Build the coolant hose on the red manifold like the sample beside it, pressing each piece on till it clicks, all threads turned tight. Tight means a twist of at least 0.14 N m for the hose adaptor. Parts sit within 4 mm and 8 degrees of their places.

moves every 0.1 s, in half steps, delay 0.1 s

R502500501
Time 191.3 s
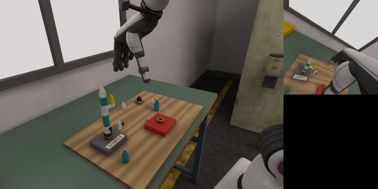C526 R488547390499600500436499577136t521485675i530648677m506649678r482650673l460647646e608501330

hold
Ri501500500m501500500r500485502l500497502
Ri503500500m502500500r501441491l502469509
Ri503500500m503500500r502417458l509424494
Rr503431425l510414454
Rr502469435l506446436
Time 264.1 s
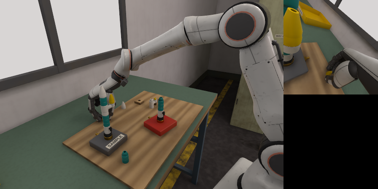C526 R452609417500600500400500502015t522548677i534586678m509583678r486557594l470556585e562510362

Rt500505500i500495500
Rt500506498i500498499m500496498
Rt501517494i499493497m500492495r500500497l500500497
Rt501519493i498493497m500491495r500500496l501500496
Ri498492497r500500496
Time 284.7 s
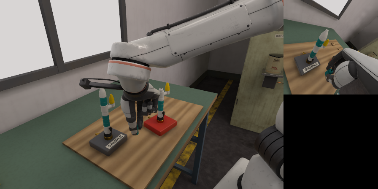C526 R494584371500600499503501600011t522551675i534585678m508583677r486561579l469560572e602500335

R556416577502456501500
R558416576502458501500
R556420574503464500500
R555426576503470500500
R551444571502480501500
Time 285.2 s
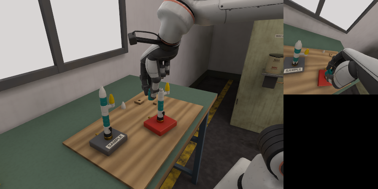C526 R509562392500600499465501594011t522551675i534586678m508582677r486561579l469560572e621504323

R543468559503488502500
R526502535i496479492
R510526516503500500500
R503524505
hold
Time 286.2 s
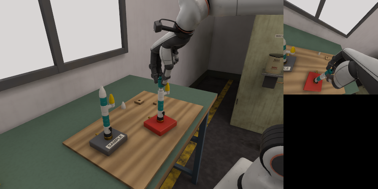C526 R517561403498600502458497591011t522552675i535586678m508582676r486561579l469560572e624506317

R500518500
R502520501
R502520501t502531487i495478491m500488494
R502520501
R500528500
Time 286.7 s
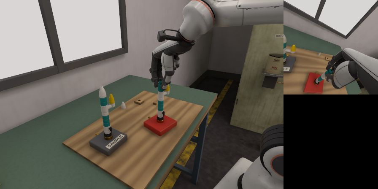C526 R517565403495600505458493590010t522552675i535585678m508581676r486561579l469560572e625507316

R501532498
R501534498t503533486i495483494m500487494
R500536500
R500534500
R502522501
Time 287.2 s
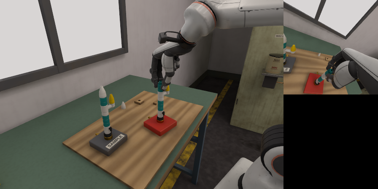C526 R517565403493600506458492590010t522552675i534586678m507582675r486561579l469560572e625507315

R502510501
R500502500
R500496500
hold
hold
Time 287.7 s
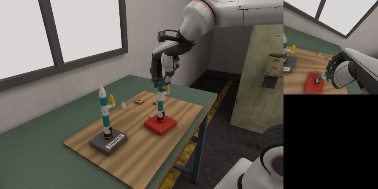C526 R517565403495600504458494590010t522552675i534587678m507582676r486561579l469560572e625507316

hold
Rt501516494i498490497m501493497
Rt499500500i500499500m500499500
Rt500499500i500501500m500501500
Rt500499500i499502500m500502500
R500500500t500499500i499502500m500503500
Rt500498500i500502500m500503500
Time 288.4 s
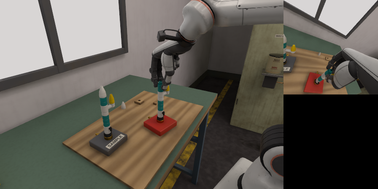C526 R517564403495600504458494590016t522549675i535590678m507585677r486561579l469560572e625507316

Rt500491500i500506499m500508500r500498505l501497503
Rt499491501i499506500m501509501l500498504
Ri499502500m502506501r500497510l501497508
Rr500499506l500499505
R502502501r500500505
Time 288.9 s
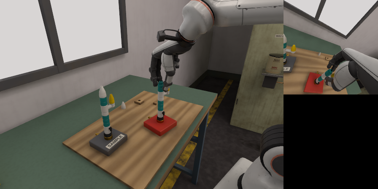C526 R517564403495600504458494590032t521540676i534594678m509594678r486558589l469556580e625507316

Rr500500503l501500502
Rr500499504l501500502
Rr500500503l501500502
Rr500499502l500500503
hold
R502488501t500495500i500505500m500505500
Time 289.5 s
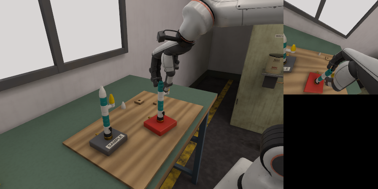C526 R517565403495600504458494590032t521540676i534594678m509594678r486557593l470556583e625507316

R502468501
R495446506
R485428516500502500500
R464446536500504497500t500499500
R438490560498504496500
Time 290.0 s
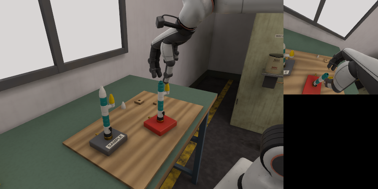C526 R514552405495600505459494591042t521535676i534598678m509599678r486557594l469556584e619504320

R421532575497506498500
R420556577498506499500
R422568574500508500500
R425570570499508502500
R423572572499508502500
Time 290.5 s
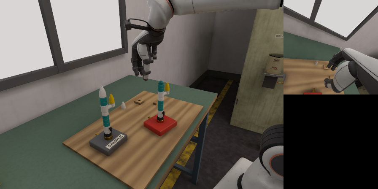C526 R493563425499600501464498593043t521534676i534598678m509599678r486557594l469556584e592499337

R426574572500508500500
R431578565500506500500
R441584556502506501500
R457584542
R472580526
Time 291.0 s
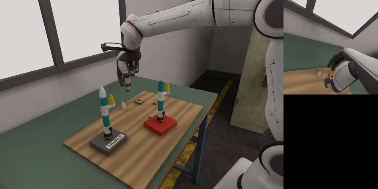C526 R475584442501600499470501595043t521534676i534598678m509599678r486557594l469556584e570505354

R487566513502502504500
R498554503
R501534498
hold
hold
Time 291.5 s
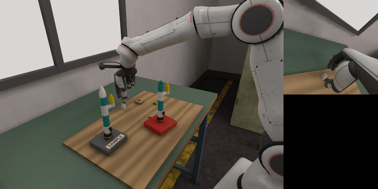C526 R472599445500600500471500596043t521534676i534598678m509599678r486557594l469556584e567507356

hold
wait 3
R503496500
hold
hold
hold
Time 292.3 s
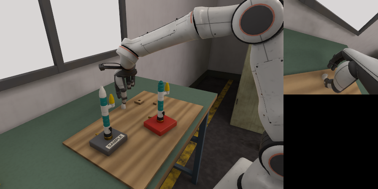C526 R471599445500600500471500596043t521534676i534598678m509599678r486557594l469556584e567507356

R504510495
R505522494501500498500
R505534494
R504536498t500502500i500497500m500498500
R503530500t500508500i500492500m500492500
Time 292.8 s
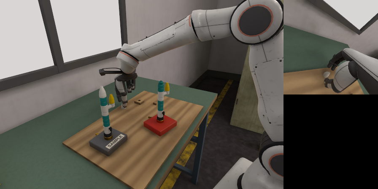C526 R472606444500600500471500596042t521535676i534598678m509598678r486557594l469556584e565507357

R503518500t500511500i500488500m500488500
Rt500511500i500488500m500488500
R503500500t500510500i500489500m500489500
Rt500508500i500494500m500495500
Rt500498500i500499500m500499500
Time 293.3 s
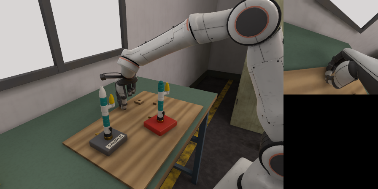C526 R472608444500600500471500596014t521548677i534583679m509583678r486557594l469556584e565508357

Rt502511496i498494497m499495497r500501498l501500499
Rt503525491i497487495m499488494r500500496l501501496
Rt504535486i497483493m499484492r500500496
Rr500500496l501501496
Rt504533486i496482493m499484492r500500496l501501497
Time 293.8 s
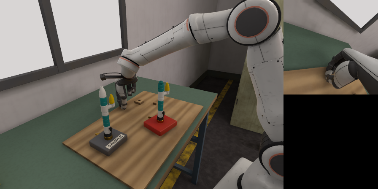C526 R472608444500600500471500596010t521550675i534582678m509582677r486557589l470557580e565508357

Rr500500496l500501497
R501498498t504532487i496481493m499483492r499501496l500500497
Rr499501496l500500497
R503494500r500501496l500501497
R503478500
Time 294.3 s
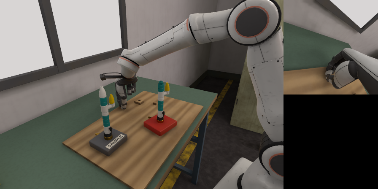C526 R472608444500600500471500596010t521551675i534582678m509582677r486558583l469558575e565508357

R504458498r500501497l500501497
R510434490
R520420480r499502498
R536408467
R552406457
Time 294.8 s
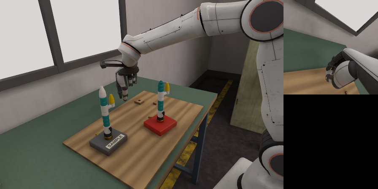C526 R476590440500600501471499596010t521551675i534582678m509582677r486560580l469559572e573503351

R562412447
R567418441
R571422436
R572422434
R571424436
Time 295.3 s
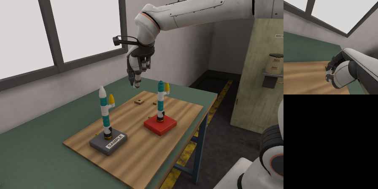C526 R494568424499600502471498596010t521551675i534582678m509582677r486560579l469559572e595499335

R571422436
R569430437
R567438441
R560458446
R550480455497500498500
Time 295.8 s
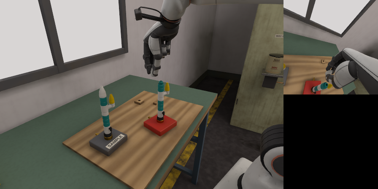C526 R512550407499600502471498596010t521551675i534582678m509582677r486560579l469559572e615503323

R531508473
R513526490
R502524497
hold
R502500501t504531488m499484492r500502500
